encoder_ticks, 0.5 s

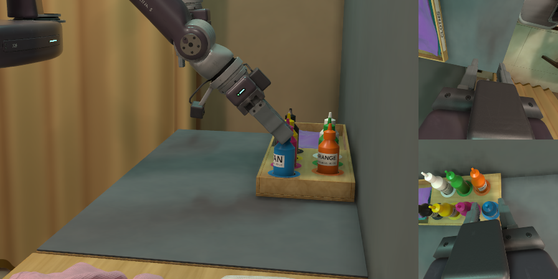R joints -9 35 76 24 13 1 -12, 656 -97 116, 69 11 -71, 14 -99 -1, 42. L joints 18 17 28 105 4 25 -111, 410 296 200, 8 0 -100, -100 -1 -8, 44. Torso joints 818. Base. Camera 724 -1203 337, -17 96 -21, 98 18 1
1949,2447,2911,2318,2193,2055,1910,42,2252,2236,2370,3246,2088,2337,789,44,818,0,0,2048

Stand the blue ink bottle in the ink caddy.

1949,2256,2986,2443,2188,2052,1915,45,2252,2238,2369,3244,2088,2340,788,63,818,0,0,2048
